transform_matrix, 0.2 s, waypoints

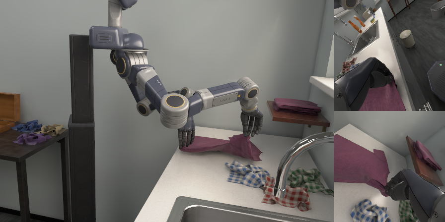R 550 -320 1054, 0 0 -100, 72 70 0, 0, tips 15 43 124, 22 51 126, 7 50 126, -13 47 122, -28 49 109. L 322 -156 953, -2 1 -100, 30 95 0, 0, tips 15 -49 123, 17 -63 126, 4 -43 124, -13 -47 122, -28 -48 109. Base. Camera -73 -1368 1442, 25 93 -25, 97 -24 5
right matrix: -0.697 0.717 0.003 0.550 0.717 0.697 0.003 -0.320 0.000 0.004 -1.000 1.054; gripper: 0.000; thumb: 0.015 0.043 0.124; index: 0.022 0.051 0.126; middle: 0.007 0.050 0.126; ring: -0.013 0.047 0.122; little: -0.028 0.049 0.109
left matrix: -0.952 0.305 -0.018 0.322 0.305 0.952 0.006 -0.156 0.019 0.000 -1.000 0.953; gripper: 0.000; thumb: 0.015 -0.049 0.123; index: 0.017 -0.063 0.126; middle: 0.004 -0.043 0.124; ring: -0.013 -0.047 0.122; little: -0.028 -0.048 0.109
base: 0.000 0.000 0.000

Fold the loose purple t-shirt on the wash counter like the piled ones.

right matrix: -0.688 0.726 0.000 0.560 0.726 0.688 0.000 -0.302 0.000 0.000 -1.000 1.060; thumb: 0.021 0.082 0.101; index: 0.018 0.027 0.114; middle: 0.005 0.037 0.120; little: -0.027 0.048 0.109
left matrix: -0.944 0.328 -0.031 0.325 0.329 0.942 -0.059 -0.151 0.010 -0.066 -0.998 0.955; thumb: 0.020 -0.085 0.102; index: 0.020 -0.038 0.116; middle: 0.005 -0.036 0.119; little: -0.028 -0.049 0.109
